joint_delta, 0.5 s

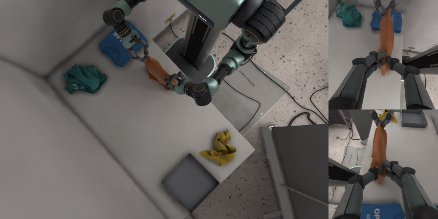R joints -19 4 127 51 -97 11, 315 -78 233, 5 73 -69, 100 1 8, 0, tips 0 -7 144, 12 6 147, -12 7 146. L joints -17 2 127 48 -104 16, 315 83 234, 0 -69 -72, -100 0 0, 0, tips 0 11 145, 12 -3 146, -12 -4 147. Torso joints 888. Base. Camera 534 230 1322, -8 -7 -99, -65 76 0

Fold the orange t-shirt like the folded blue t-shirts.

R501501498500500501500t500526484i500476486m500478488 L503499498496497497500t500472484i500522487m500524487 B500500500
